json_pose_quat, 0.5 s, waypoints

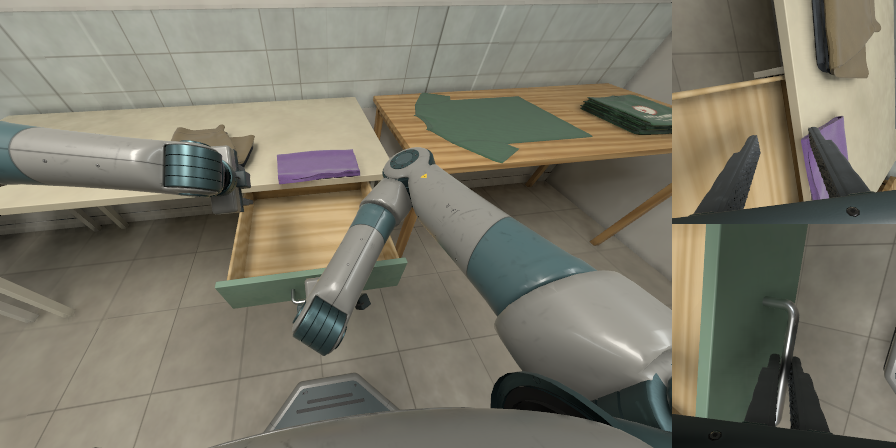R 392 -2 715, 53 0 -85, -85 -1 -53, 12. L 628 161 923, 70 0 -71, 71 0 70, 60. Base. Head -8 48. Camera 134 -10 1305, 66 -9 -75, -14 -99 0
{"right": {"position": [0.392, -0.002, 0.715], "rotation": [0.194, -0.684, 0.675, -0.197], "gripper": 0.012}, "left": {"position": [0.628, 0.161, 0.923], "rotation": [0.269, 0.653, 0.654, 0.270], "gripper": 0.060}, "base": [0.000, 0.000, 0.000], "head": [-0.140, 0.838]}

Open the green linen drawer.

{"right": {"position": [0.389, 0.001, 0.715], "rotation": [0.196, -0.686, 0.674, -0.191], "gripper": 0.000}, "left": {"position": [0.627, 0.161, 0.923]}, "base": [-0.015, 0.000, 0.000]}
